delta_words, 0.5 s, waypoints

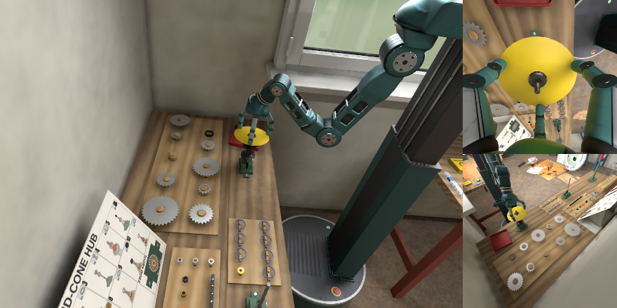R 166 718 956, -2 99 -10, 73 -6 -68, 118, tips 0 -70 153, 57 33 153, -57 33 153. Base. Camera 914, 7 66 75, 99 -11 0

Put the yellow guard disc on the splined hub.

R left 1 down 1 near 3 tipaway 3 tipright 1 close 14t500514501i480490500m520489500 B500500500
